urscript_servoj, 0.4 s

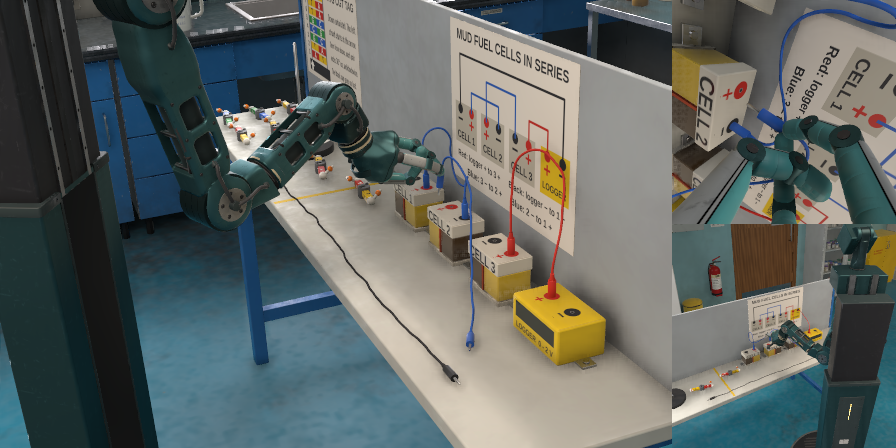R joints -53 7 111 -6 -92 29, 437 350 154, 82 41 -40, 42 5 91, 13, tips 0 28 103, 7 4 149, -7 4 149. Torso joints 697. Base. Camera 603 -1206 743, -20 89 -40, 98 19 -7
servoj([-0.9177, 0.1273, 1.9367, -0.1115, -1.6017, 0.5079])
rq_move(233)
set_thumb([0.000, 0.028, 0.103])
set_index([0.007, 0.004, 0.149])
set_middle([-0.007, 0.004, 0.149])
set_torso([0.697])
set_base([0.000, 0.000, 0.0000])

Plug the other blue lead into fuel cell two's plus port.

servoj([-0.9229, 0.0974, 1.8306, -0.2270, -1.3811, 0.3765])
rq_move(235)
set_thumb([0.000, 0.028, 0.104])
set_index([-0.006, -0.003, 0.140])
set_middle([0.005, -0.003, 0.140])
